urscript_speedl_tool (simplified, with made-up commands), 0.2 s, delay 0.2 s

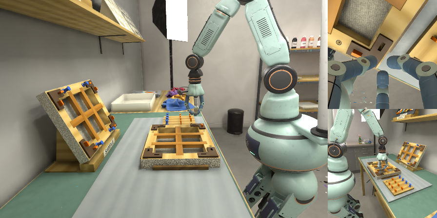R 147 278 955, 0 100 -1, 3 1 100, 16, tips 0 -17 146, 13 8 146, -13 8 146. Base. Camera 398, -1 26 97, 100 4 0

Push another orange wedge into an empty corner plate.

speedl(in_tool([0.118, 0.153, 0.070, -0.01, -0.02, 0.02]), a=5)
rq_move(214)
set_thumb([0.000, 0.000, 0.000])
set_index([-0.001, -0.005, 0.002])
set_middle([0.000, 0.000, 0.000])
set_base([0.000, 0.000, 0.00])
